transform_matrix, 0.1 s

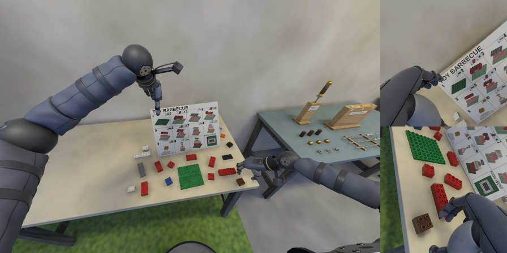R 419 -346 53, 0 0 -100, 65 76 0, 51, tips 15 14 124, 24 80 125, 6 80 125, -10 40 66, -21 39 60. L 608 58 396, 0 0 -100, -100 0 0, 96, tips 15 12 123, 21 -106 124, 4 -106 125, -13 -107 122, -28 -104 102. Base. Head -8 41. Camera 133 -11 680, 74 -10 -66, -13 -99 0
right matrix: -0.762 0.648 -0.003 0.419 0.648 0.762 -0.002 -0.346 0.001 -0.004 -1.000 0.053; gripper: 0.051; thumb: 0.015 0.014 0.124; index: 0.024 0.080 0.125; middle: 0.006 0.080 0.125; ring: -0.010 0.040 0.066; little: -0.021 0.039 0.060
left matrix: 0.001 -1.000 0.000 0.608 -1.000 -0.001 0.000 0.058 0.000 0.000 -1.000 0.396; gripper: 0.096; thumb: 0.015 0.012 0.123; index: 0.021 -0.106 0.124; middle: 0.004 -0.106 0.125; ring: -0.013 -0.107 0.122; little: -0.028 -0.104 0.102
base: 0.000 0.000 0.000
head: -0.135 0.724

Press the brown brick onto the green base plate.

right matrix: -0.920 0.393 -0.003 0.415 0.393 0.920 0.002 -0.337 0.003 0.001 -1.000 0.054; thumb: 0.015 0.013 0.124; middle: 0.007 0.080 0.125
left matrix: 0.001 -1.000 -0.001 0.608 -1.000 -0.001 0.000 0.058 0.000 0.001 -1.000 0.396
